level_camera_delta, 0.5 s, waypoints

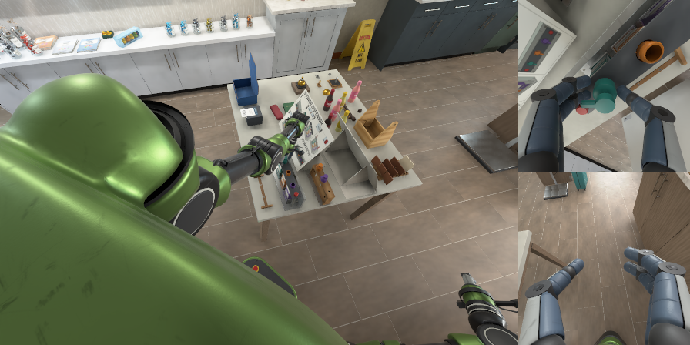R 686 701 -26, 75 65 13, 16 0 -99, 57, tips 0 -38 146, 12 37 146, -12 36 146. L 138 837 578, -1 100 1, -59 0 -81, 36, tips 0 27 145, 12 -26 146, -12 -26 146. Base. Camera 1008, 0 86 51, 100 0 0

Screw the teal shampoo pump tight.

R500500499500500500501t500500500i500500500m500500500 L499499498500361500502t500501500i500499500m500500500 B500500500
